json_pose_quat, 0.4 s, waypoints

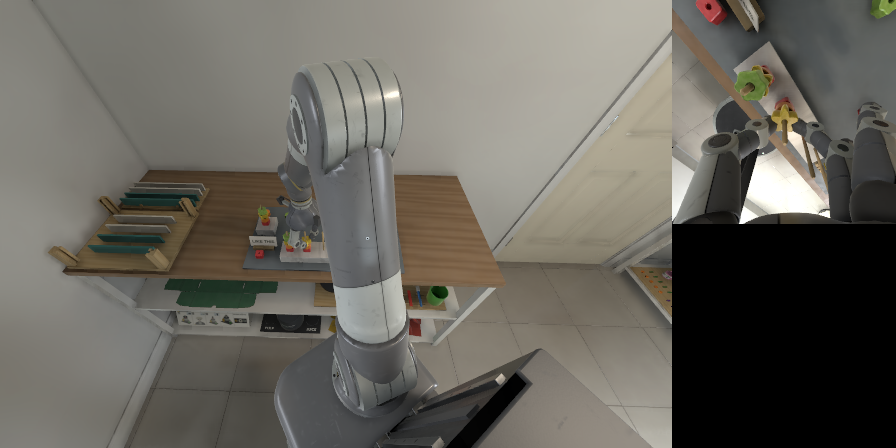R 496 -88 108, 0 0 -100, 33 -95 0, 16, tips 0 -20 176, 30 106 172, 0 19 178, -30 95 176. Base. Head -33 49. Camera 5 114 788, 55 -36 -75, -55 -84 0
{"arm": {"position": [0.496, -0.088, 0.108], "rotation": [0.000, 0.986, 0.165, -0.001], "gripper": 0.016, "thumb": [0.000, -0.020, 0.176], "index": [0.030, 0.106, 0.172], "middle": [0.000, 0.019, 0.178], "ring": [-0.030, 0.095, 0.176]}, "base": [0.000, 0.000, 0.000], "head": [-0.578, 0.854]}

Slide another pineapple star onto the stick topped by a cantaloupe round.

{"arm": {"position": [0.496, -0.088, 0.124], "rotation": [0.002, 0.986, 0.164, 0.001], "gripper": 0.024, "thumb": [0.000, -0.025, 0.176], "index": [0.030, 0.105, 0.173], "middle": [0.000, 0.024, 0.179], "ring": [-0.030, 0.096, 0.176]}, "base": [0.001, 0.000, 0.000], "head": [-0.577, 0.854]}
